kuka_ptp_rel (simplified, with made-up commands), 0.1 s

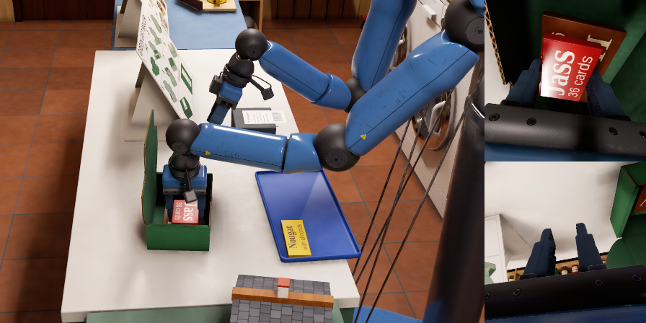R joints -5 5 120 -4 -103 9, 511 -195 145, 38 -4 -93, 10 99 -1, 30. L joints -16 31 63 12 -92 -79, 591 19 33, -3 -20 -98, 99 -10 -1, 59. Torso joints 714. Base. Camera 661 1436 1017, -12 -85 -51, -99 12 3

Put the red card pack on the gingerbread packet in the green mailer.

L: GRIP(74.3)
